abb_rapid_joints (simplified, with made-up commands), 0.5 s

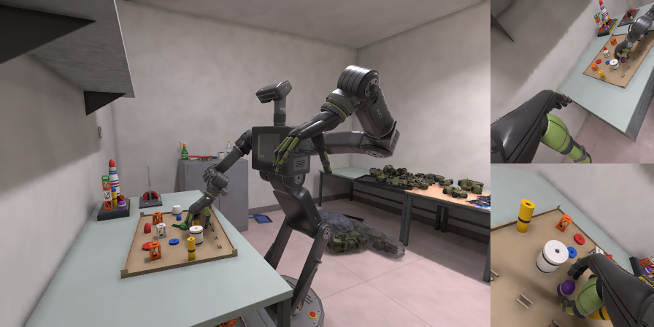R joints 46 15 -70 99 12 -94 78, 482 -15 38, 0 0 -100, 98 -18 0, 44, tips 15 17 124, 24 76 125, 6 76 125, -10 40 66, -21 40 59. L joints 104 80 -75 74 111 -90 -40, 442 501 364, 1 -1 -100, -76 65 -1, 96, tips 15 12 123, 21 -106 124, 4 -106 125, -13 -107 122, -28 -104 102. Torso joints 442. Base. Camera 867 841 459, -59 -79 -15, -80 60 0
T_ROB_R: MoveAbsJ [46.4,15.5,-69.5,99.4,12.2,-93.7,77.6], v10, fine, tool0;
T_ROB_R: g_MoveTo 44.5;
T_ROB_R: Set_thumb [14.7,16.8,124.0];
T_ROB_R: Set_index [24.0,76.3,125.3];
T_ROB_R: Set_middle [6.4,76.3,125.0];
T_ROB_R: Set_ring [-10.2,39.8,66.0];
T_ROB_R: Set_little [-21.5,39.6,59.1];
T_ROB_L: MoveAbsJ [104.0,79.5,-75.2,73.7,110.8,-90.4,-40.4], v10, fine, tool0;
T_ROB_L: g_MoveTo 96.0;
T_ROB_L: Set_thumb [15.1,12.0,123.1];
T_ROB_L: Set_index [21.1,-105.7,124.2];
T_ROB_L: Set_middle [4.0,-106.2,125.3];
T_ROB_L: Set_ring [-12.5,-106.9,121.5];
T_ROB_L: Set_little [-28.1,-104.4,102.2];
Set_torso [442.2];
Set_base [0.0,0.0,0.0];

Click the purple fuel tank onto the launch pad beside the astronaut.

T_ROB_R: MoveAbsJ [45.8,15.4,-69.8,98.5,11.7,-92.6,77.7], v20, fine, tool0;
T_ROB_R: g_MoveTo 37.5;
T_ROB_R: Set_thumb [14.7,21.8,124.0];
T_ROB_R: Set_index [24.0,71.3,125.3];
T_ROB_R: Set_middle [6.4,71.3,125.0];
T_ROB_R: Set_little [-21.5,39.7,58.5];
Set_base [0.1,0.1,0.0];
